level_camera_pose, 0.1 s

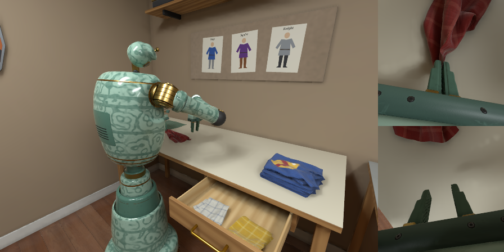R 38 401 1237, -6 100 5, 73 1 69, 37. L -202 469 1473, 33 90 -28, -65 0 -76, 2. Base. Camera 1320, 0 29 96, 100 1 0
R510600559494600505573501569037 L450617618533590472435500424002 B500500500

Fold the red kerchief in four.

R502604562494600505577502563037 L450617618533590472435500424005
